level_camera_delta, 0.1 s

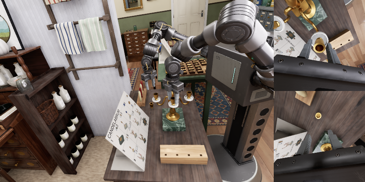R 19 562 976, 2 100 0, 83 -2 56, 49. L 130 495 682, 0 100 3, 56 2 -83, 41. Base. Camera 780, -8 51 85, 99 15 0

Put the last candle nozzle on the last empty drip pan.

R498521503499473501500 L503466496
